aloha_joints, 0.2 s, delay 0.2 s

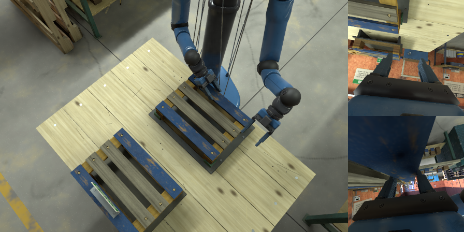R joints -19 -15 131 27 -72 -32, 416 -2 114, 47 61 -63, -79 61 0, 53. L joints 6 31 103 35 -91 -32, 684 149 270, 60 -51 -62, 65 76 0, 69. Torso joints 708. Base. Camera 1076 -126 1328, -39 -5 -92, -13 99 0
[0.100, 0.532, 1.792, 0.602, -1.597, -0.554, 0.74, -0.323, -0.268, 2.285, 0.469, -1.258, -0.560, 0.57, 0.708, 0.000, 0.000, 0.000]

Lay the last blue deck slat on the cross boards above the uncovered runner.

[0.100, 0.532, 1.791, 0.602, -1.595, -0.555, 0.74, -0.321, -0.261, 2.283, 0.469, -1.272, -0.553, 0.74, 0.708, 0.000, 0.000, 0.000]
